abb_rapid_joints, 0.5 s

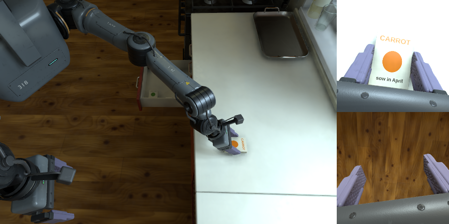R joints 143 25 -132 81 -74 50 -91, 554 -222 1162, 9 14 -99, 76 -65 -3, 94. L joints 85 7 -87 26 -59 -34 -47, 798 246 882, 53 35 -77, 55 -84 0, 59. Torso joints 480. Camera 827 -167 1675, -34 41 -84, 81 59 -4
T_ROB_R: MoveAbsJ [143.1,25.3,-131.8,80.5,-74.0,50.0,-90.7], vmax, fine, tool0;
T_ROB_R: g_MoveTo 94.0;
T_ROB_L: MoveAbsJ [84.8,6.8,-87.2,26.2,-58.8,-34.0,-47.1], vmax, fine, tool0;
T_ROB_L: g_MoveTo 58.8;
Set_torso [479.6];

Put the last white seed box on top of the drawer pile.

T_ROB_R: MoveAbsJ [143.1,25.2,-131.9,80.5,-74.0,50.0,-90.8], vmax, fine, tool0;
T_ROB_L: MoveAbsJ [88.2,21.8,-84.6,58.0,-70.7,-37.7,-36.8], vmax, fine, tool0;
T_ROB_L: g_MoveTo 56.6;
